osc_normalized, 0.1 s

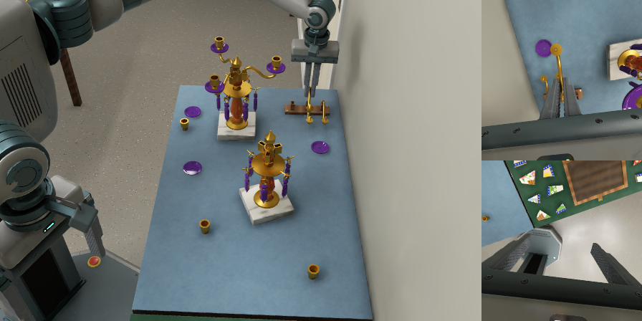R 479 -210 1179, 0 0 -100, 0 -100 0, 128. L 479 721 917, 0 0 -100, -90 -43 0, 8. Base. Camera 893 -414 1821, -35 61 -71, 87 50 0

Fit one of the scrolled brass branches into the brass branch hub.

[0.000, 0.000, 0.000, 0.000, 0.000, 0.000, -1.00, 0.031, -0.141, 0.083, -0.003, -0.002, -0.010, 1.00, 0.000, 0.000, 0.000]
